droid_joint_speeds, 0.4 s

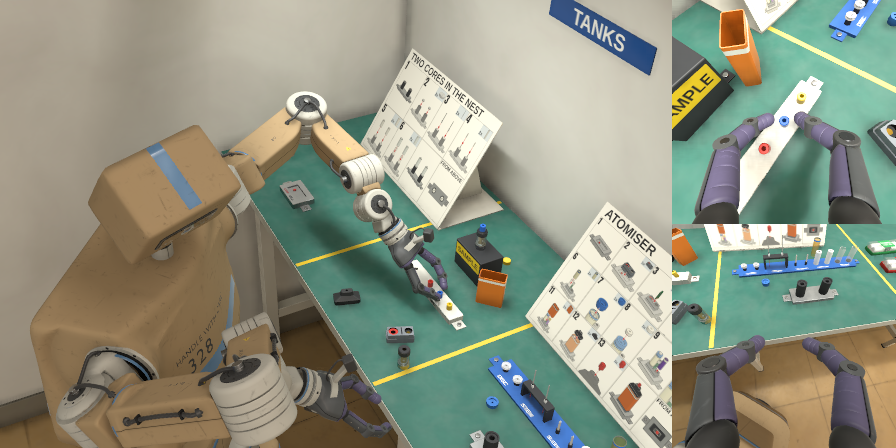R joints 124 12 -107 138 -72 -39 -78, 422 -64 118, 72 33 -62, 42 -91 0, 44, tips 0 -31 146, 0 30 147. L joints 117 73 -123 122 -37 -22 -157, 484 353 36, 67 -19 -72, -27 -96 0, 22, tips 0 20 146, 0 -19 147. Torso joints 367. Base. Camera 540 -931 1227, -17 76 -62, 98 21 -1

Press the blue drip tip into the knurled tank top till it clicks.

[0.00, 0.00, 0.00, 0.00, 0.00, 0.00, 0.00, 0.65, 0.000, 0.000, 0.000, 0.000, 0.000, 0.000, -0.06, 0.00, -0.01, -0.02, 0.07, -0.02, -0.05, 0.85, 0.000, 0.002, 0.003, 0.000, -0.005, 0.002, 0.000, 0.000, 0.000, 0.000]
